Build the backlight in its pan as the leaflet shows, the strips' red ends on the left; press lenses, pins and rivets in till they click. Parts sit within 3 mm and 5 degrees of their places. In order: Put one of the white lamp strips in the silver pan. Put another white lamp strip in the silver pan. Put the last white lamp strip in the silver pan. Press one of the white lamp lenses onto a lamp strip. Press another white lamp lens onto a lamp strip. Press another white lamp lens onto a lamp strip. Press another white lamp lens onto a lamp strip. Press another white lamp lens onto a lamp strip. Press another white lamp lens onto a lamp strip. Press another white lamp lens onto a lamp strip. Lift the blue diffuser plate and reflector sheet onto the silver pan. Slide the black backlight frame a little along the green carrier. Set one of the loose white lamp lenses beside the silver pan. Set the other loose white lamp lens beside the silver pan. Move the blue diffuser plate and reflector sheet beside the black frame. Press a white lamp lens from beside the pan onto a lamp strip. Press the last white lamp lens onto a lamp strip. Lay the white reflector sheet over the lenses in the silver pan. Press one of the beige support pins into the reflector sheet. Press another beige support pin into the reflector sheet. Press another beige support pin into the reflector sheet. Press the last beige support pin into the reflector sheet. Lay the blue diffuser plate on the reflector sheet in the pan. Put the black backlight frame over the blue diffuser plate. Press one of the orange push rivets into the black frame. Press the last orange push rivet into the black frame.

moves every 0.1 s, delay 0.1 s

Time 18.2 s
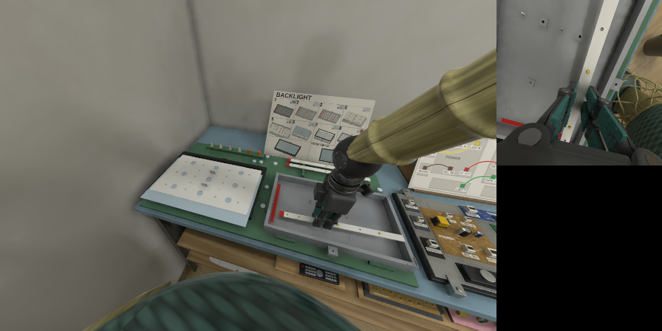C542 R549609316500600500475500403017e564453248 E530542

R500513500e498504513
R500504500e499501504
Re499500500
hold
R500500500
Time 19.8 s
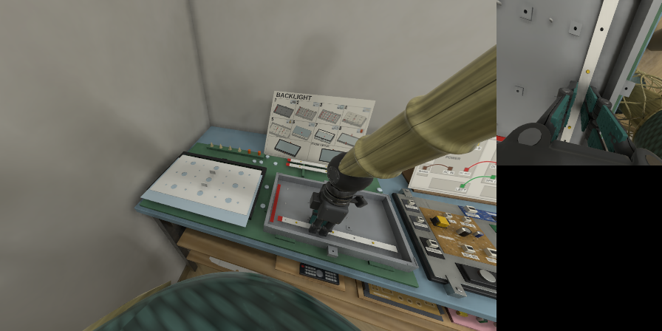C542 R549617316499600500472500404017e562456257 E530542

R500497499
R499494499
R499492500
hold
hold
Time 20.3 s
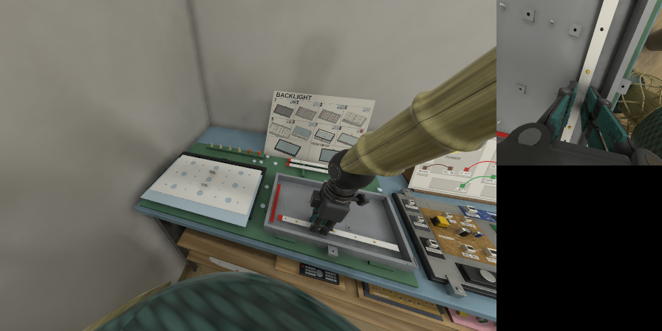C542 R549615316499600500472500404017e562455254 E530542

hold
R500501500
R500503500
R500505500
R500505500
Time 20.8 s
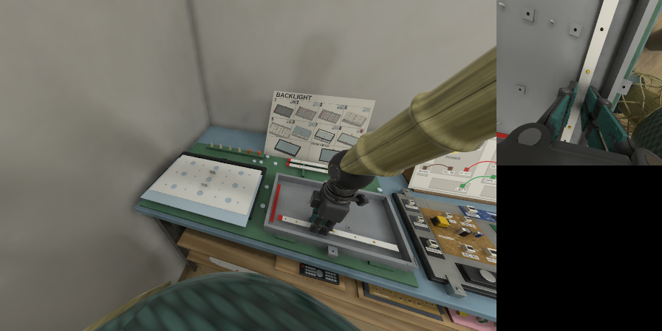C542 R549616316499600500472500404017e562455255 E530542

R500504500
R500504500
R500504500
hold
R500500500
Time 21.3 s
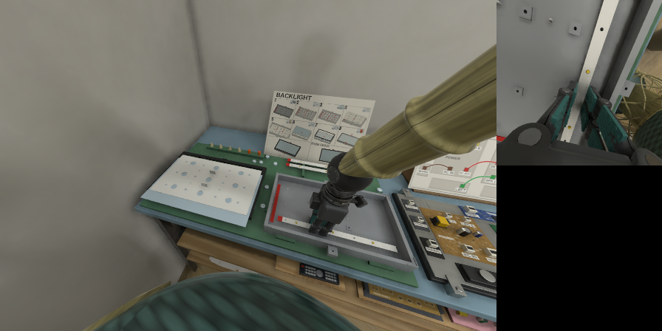C542 R549618316499600500472500404017e562456257 E530542

hold
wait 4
R499496500
R499492500501500499500
R500493500
R500498500500500500500
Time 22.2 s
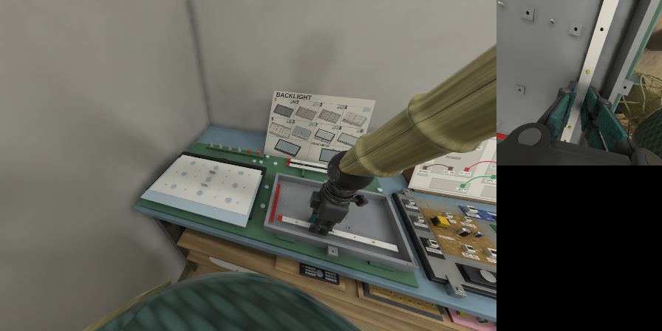C542 R549616316500600501473501404017e560455254 E530542

R500500500
R500500500
hold
R500502500
R500505500
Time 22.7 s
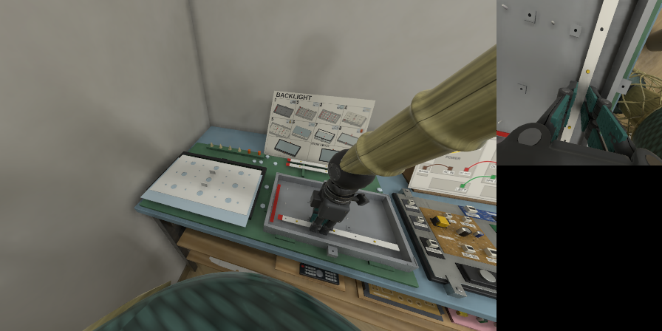C542 R549615316500600501473501404017e561455254 E530542

R500506500
R500505500
R500504500
R500504500
hold
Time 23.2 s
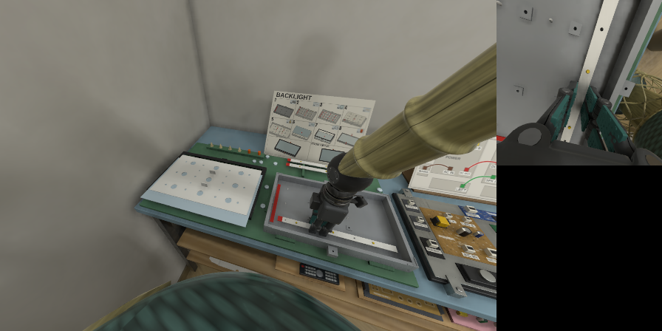C542 R549617316500600501472501404017e560456256 E530542

R500500500
hold
hold
hold
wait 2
R499497500
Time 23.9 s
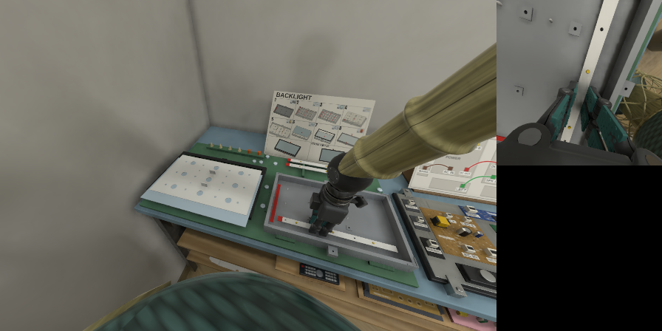C542 R549617316500600501473501404017e560456256 E530542

R498494500
R496495501500500501500
R494498502
hold
hold
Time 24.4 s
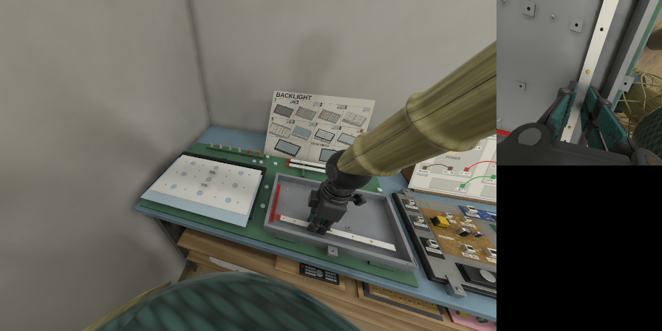C542 R547616316499600501473500404017e560455255 E530542

hold
hold
hold
R500502500501499500500
R500504500
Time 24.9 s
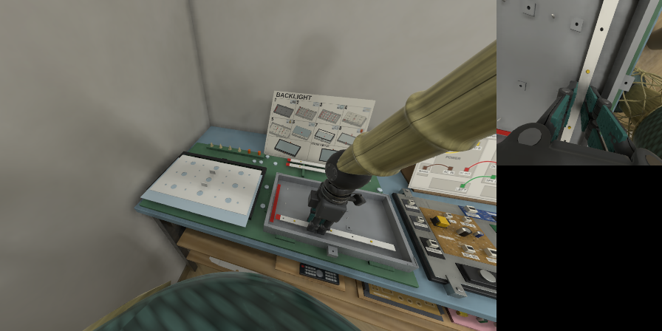C542 R547616316499600501473501404017e561455255 E530542

R500505500
R500504500
R500504500
R500504500
hold
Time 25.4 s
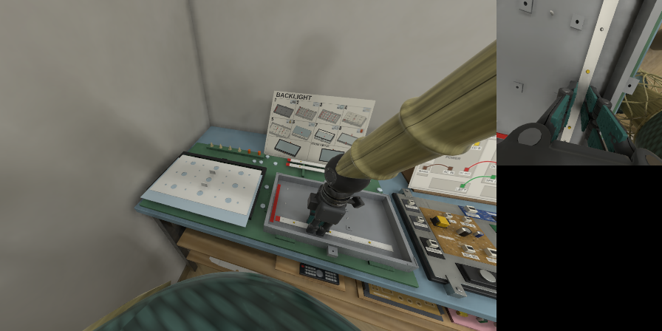C542 R547618316499600502473501404017e560456257 E530542

hold
hold
R499500500501500500510
R499500500500500500505
hold
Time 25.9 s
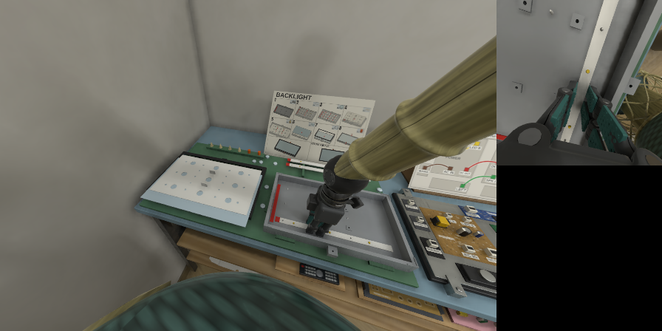C542 R547619316500600502473502404025e559456258 E530542

hold
hold
hold
hold
hold
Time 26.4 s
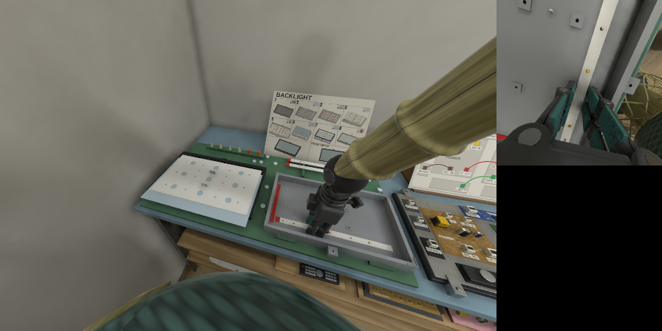C542 R547619316499600501473501404023e559456258 E530542

R500495500
R500485500
R502475506501500500500
R506469517503500499500e507492477
R510476531504500499500
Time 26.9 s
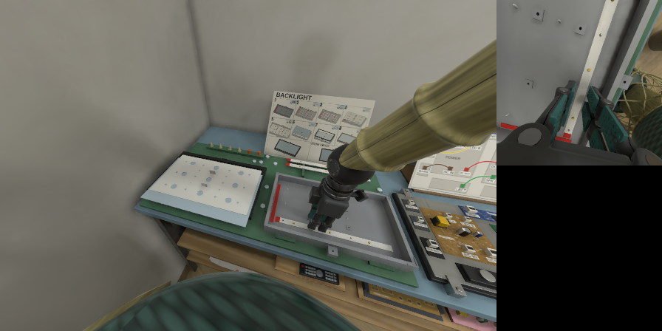C542 R548611318499600503473503404023e560454252 E530542

R514489544505500498500
R516498552506500498500
R516501553507500498500e499511527
R517501552507500497500e500511527
R517500553507500497500
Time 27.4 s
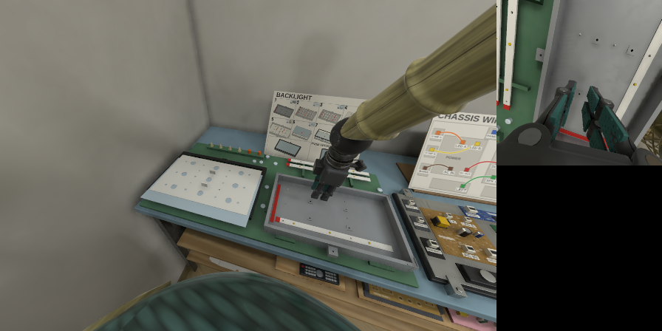C542 R556606343503599513473513405023e562456257 E530542

R516500553508500497500
R516501552508500497500
R516502552508501498500e500515527
R516504552507501498500e502517528
R513510541506500498500
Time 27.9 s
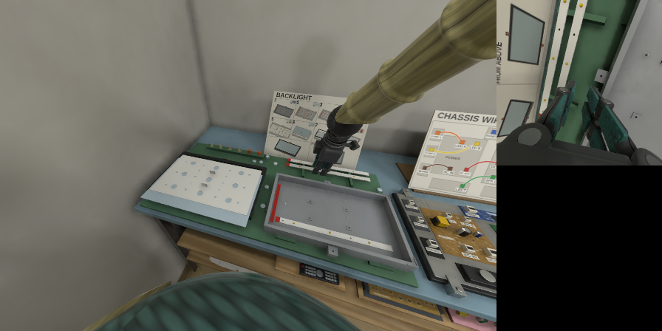C542 R565606372507597525473526407023e562464272 E530542

R507517523
R502516509503500499500
R501508502
hold
hold
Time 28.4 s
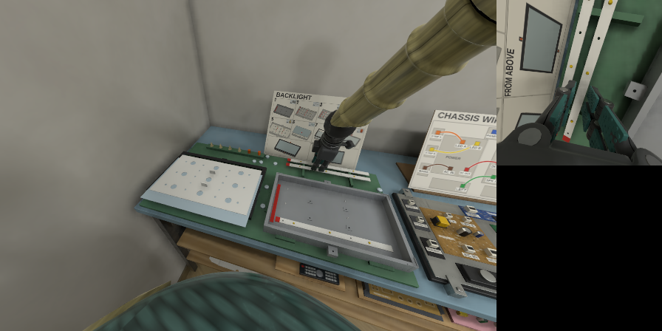C542 R568612381508595530474531409023e561470281 E530542

hold
R498509503499499500500
R496516505
R497516505499500500500
R499511503499500500500
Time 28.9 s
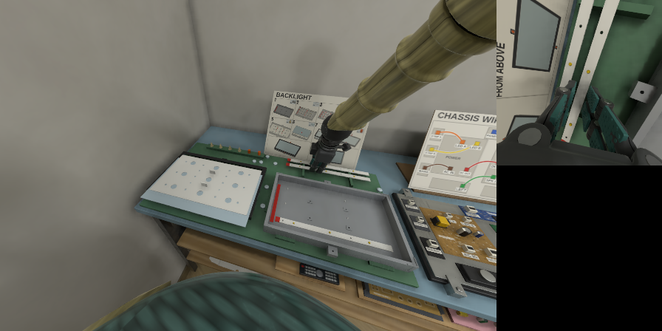C542 R567617382508595529474530408023e561472284 E530542

R500505500497500500500
R500501499495500501500
R499499500491500503500
R499499499488500504500e527510507
R500500500487500504500
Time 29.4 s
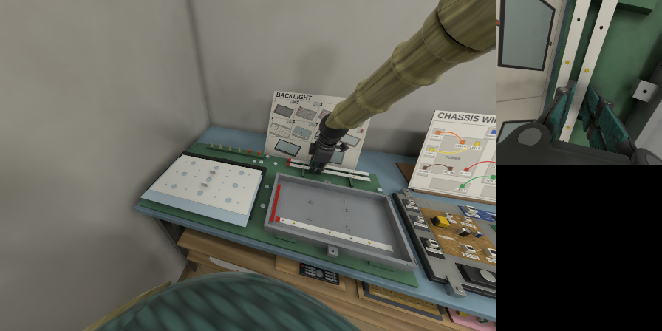C542 R567618383505598519474519405023e564475288 E530542

R500500502487500504500
R499500502489500503500
R500500501492500502500
hold
hold
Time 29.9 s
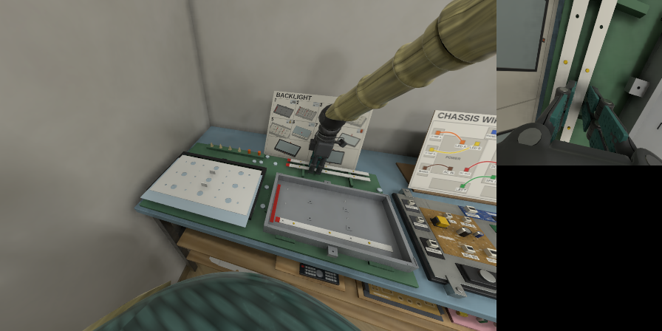C542 R567619383500600499473499404023e573481293 E530542

hold
R500500500500500500487
hold
hold
hold
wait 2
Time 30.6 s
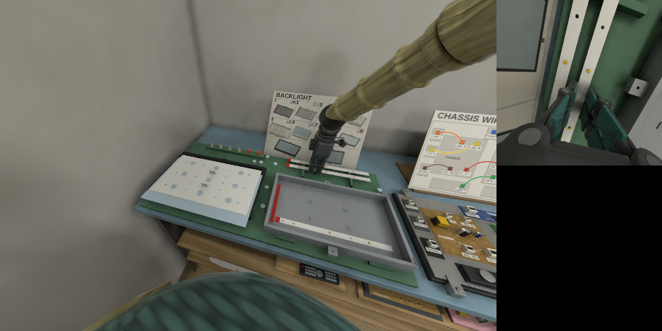C542 R567619383500600499473499404017e574482293 E530542

R500489500
R499478498
R496470488e501483479
R493469477
R490480463
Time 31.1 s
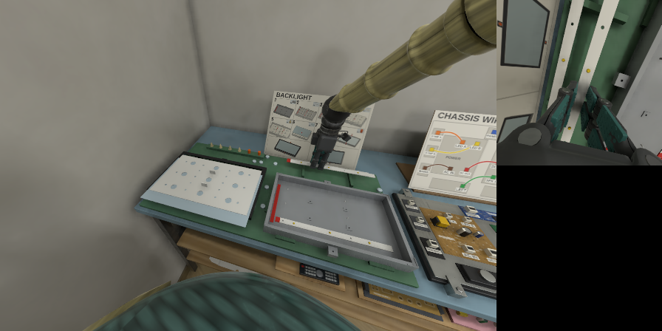C542 R566609379500600500473500404017e574477288 E530542

R486493452500500500500
R484500448e493478468
R483500447500500500500e495480468
R484500447e493480468
R484501447
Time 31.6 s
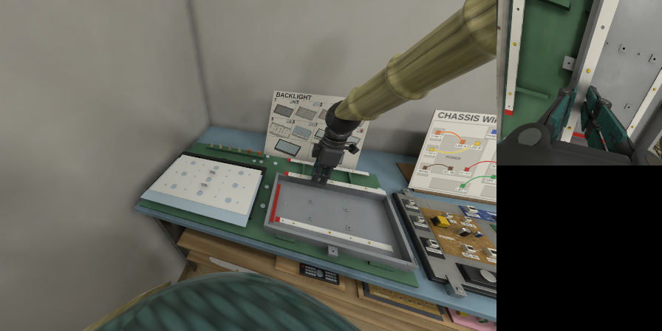C542 R558606353500600501473501404017e569464270 E530542

R485508452500500501500
R487516460
R493521476
R497522491
R499515499
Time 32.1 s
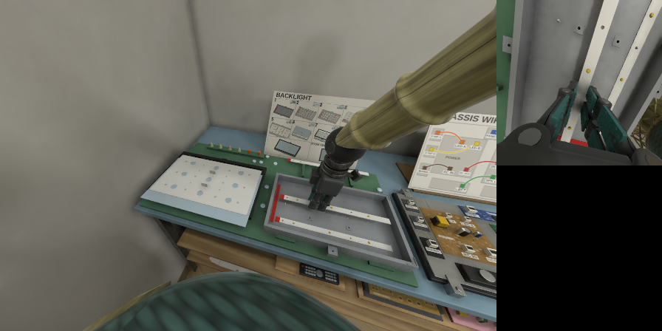C542 R552613333500600502474501404017e564458261 E530542

hold
hold
hold
hold
R500502500
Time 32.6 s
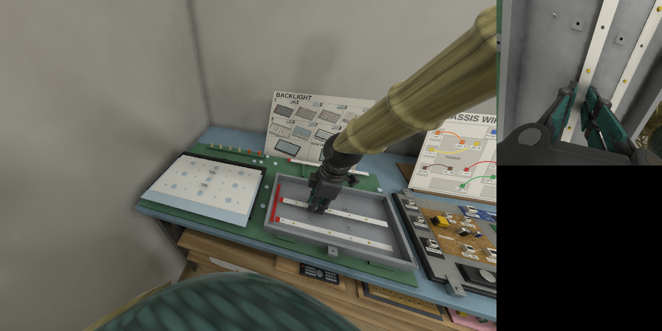C542 R552616333499600501474501404017e563459264 E530542

R499504500e501502505
R499506500500500499500e500503506
R500506500e498503505
R500505500e498503504
Re499501503
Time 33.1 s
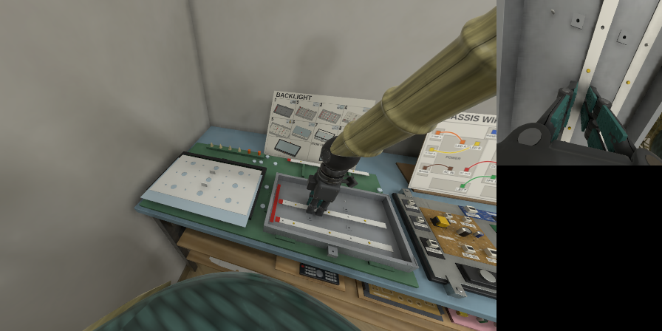C542 R552618333500600501474501404017e563460266 E530542

hold
hold
hold
R500500500500500500510
R500500500500500500506
hold
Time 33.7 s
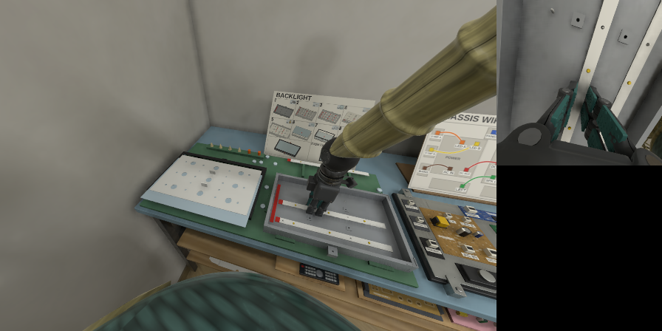C542 R552619333500600501474501404019e563461267 E530542

hold
R500496500
R500488500
R501478504
R503470511
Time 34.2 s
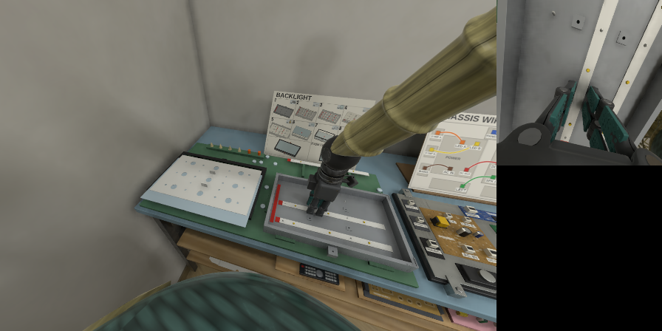C542 R552616333500600501474501404023e563460265 E530542

R506473523
R511487537499500500500e513509512
R514499546
R515502549
R514500547500500500500
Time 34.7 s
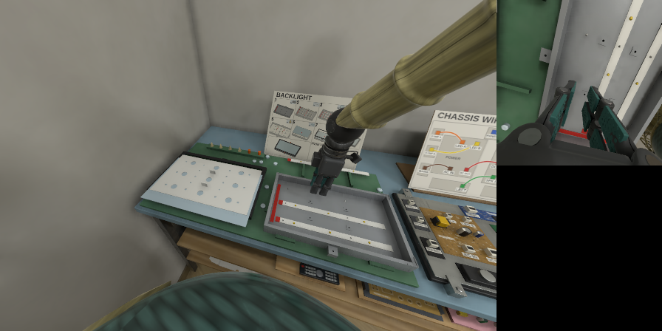C542 R556606348500600500473500404023e568461266 E530542

R514500546500500500500e511519529
R515502547e512521529
R515502548e509522529
R514502547
R513503545500500500500
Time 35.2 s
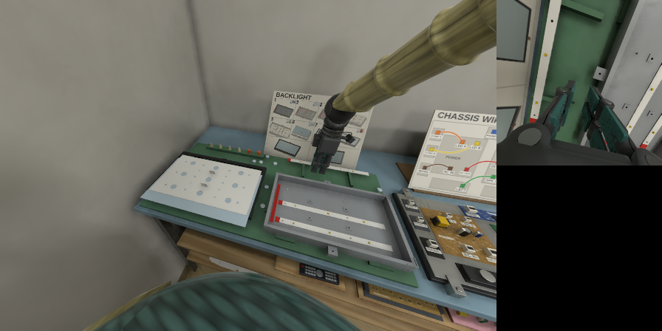C542 R564607374500600499473499404023e573472282 E530542

R512507537
R507514522
R502514509
hold
hold
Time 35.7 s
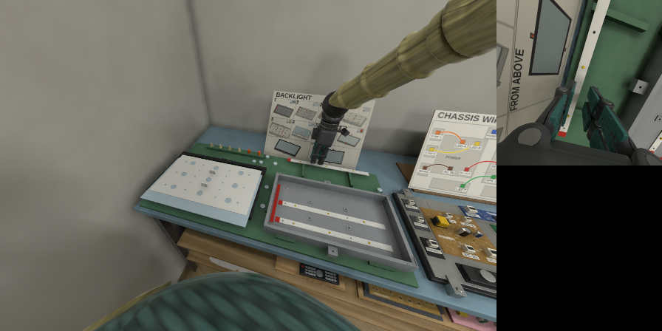C542 R569612390499600498473498404023e575483294 E530542

hold
hold
R502508502e505505503
R503515503501500500500e506509507
R502516503
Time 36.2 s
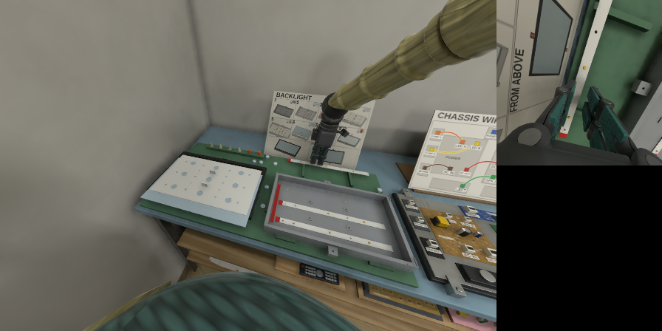C542 R570613391500600499473499404023e576484295 E530542

R500512501
hold
hold
R501500500
R500500500500500500486
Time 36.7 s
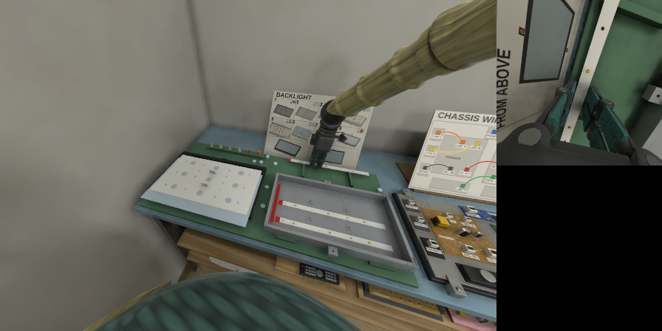C542 R570618391499600500473500404023e576486297 E530542

hold
hold
hold
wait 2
R500491499
R500481498
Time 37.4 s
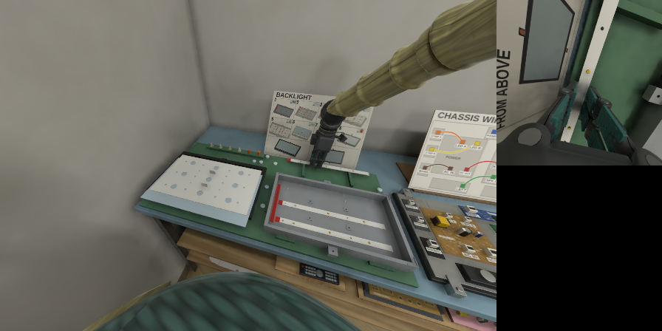C542 R570618391499600500473500404017e576486297 E530542

R498472492
R494470484e498479478
R490478471e497476474
R486491459500500500500e494476472
R485499454e493477472
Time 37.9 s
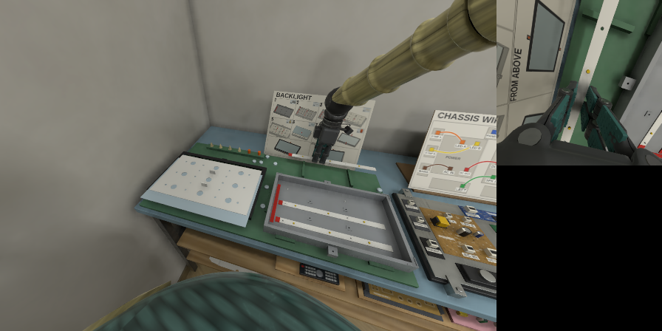C542 R568606384500600500473500404017e575477287 E530542

R485500453e492479472
R485500453500500500500e492480472
R484502454e492482474
R486509459
R489517468
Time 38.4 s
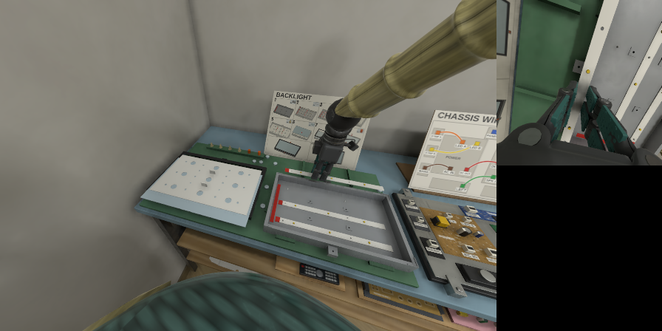C542 R560606359500600502473502404017e570465272 E530542

R494522482
R498520494500499500500
R500512499
R500503500500500500500
hold
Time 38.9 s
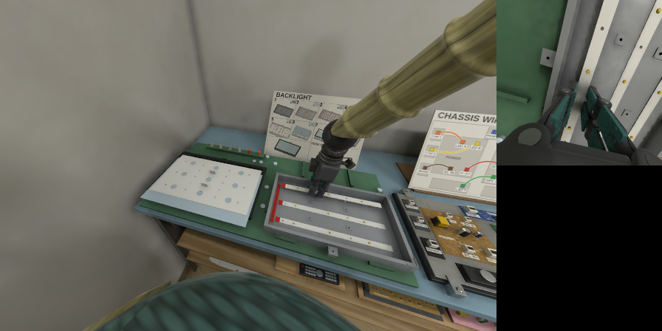C542 R557615349500600501474501403017e567465272 E530542

hold
hold
R500502500
R500504500
R500505501500501500500
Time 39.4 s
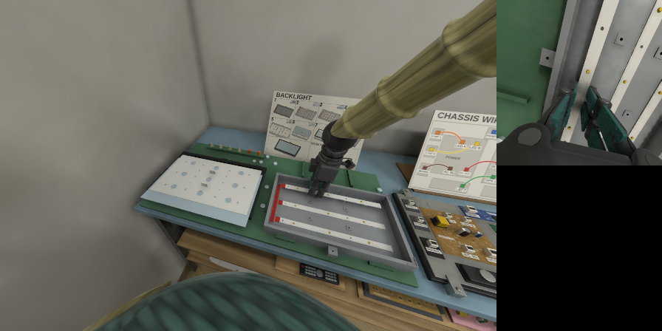C542 R557616350500600501474501403017e567465273 E530542

R500505501
R500504500
R500504499
R500503499
hold
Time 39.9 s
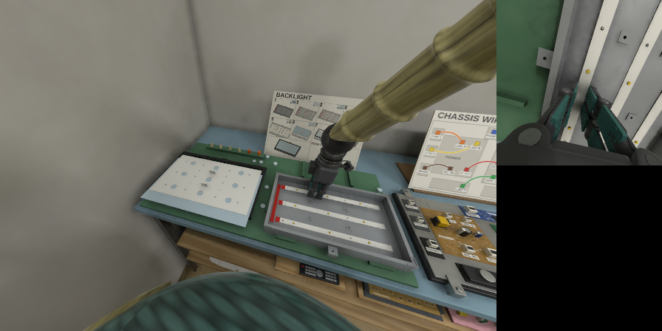C542 R557618350500600501473501404017e567466275 E530542

hold
R500500500500500500510
R500500500500500500505
hold
hold
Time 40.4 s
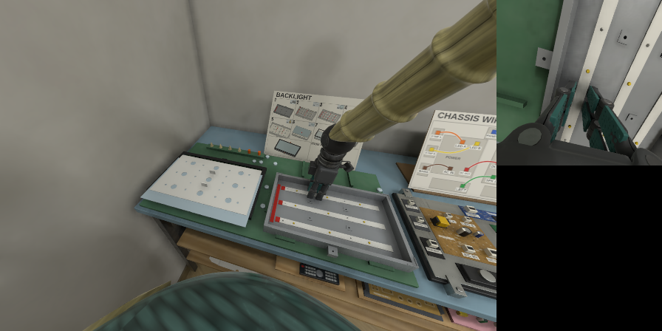C542 R557618350500600501473501404023e567466275 E530542

R500498500
R500490500e503497494
R499481502500499500500e504493488
R495473507500496500500e504493486
R490471514499492500500e504495490
